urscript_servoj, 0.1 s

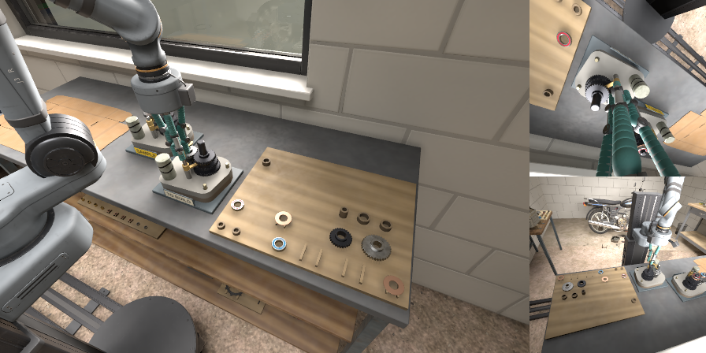R joints 13 17 -6 132 -17 63 58, 396 -143 143, -1 1 -100, -96 28 1, 16. Torso joints 721. Base. Camera 27 -577 557, 63 33 -70, 43 -90 -4
servoj([0.2337, 0.2967, -0.1008, 2.3070, -0.2950, 1.1048, 1.0181])
rq_move(222)
set_torso([0.721])
set_base([0.000, 0.000, 0.0000])

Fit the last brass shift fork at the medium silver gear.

servoj([0.2343, 0.2983, -0.0981, 2.3128, -0.2914, 1.0938, 1.0192])
rq_move(238)
